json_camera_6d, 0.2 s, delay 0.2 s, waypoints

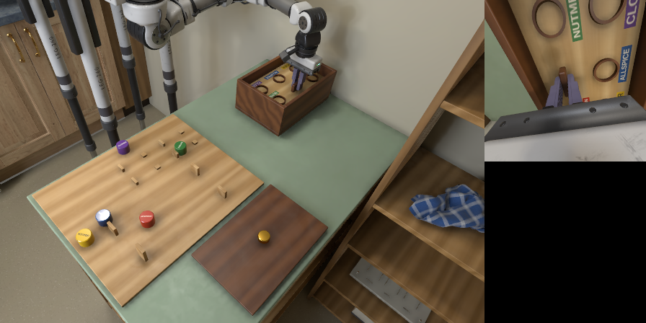R 186 -261 1122, -7 65 76, -73 -55 41, 11. Base. Camera 770, 7 -65 -76
{"arm": {"position": [0.186, -0.261, 1.122], "rotation": [-0.681, 0.523, -0.513, -0.729, -0.550, 0.407], "gripper": 0.011}, "base": [0.000, 0.000, 0.000]}

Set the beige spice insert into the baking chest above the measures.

{"arm": {"position": [0.186, -0.261, 1.122], "rotation": [-0.681, 0.522, -0.513, -0.729, -0.550, 0.407], "gripper": 0.023}, "base": [0.000, 0.000, 0.000]}
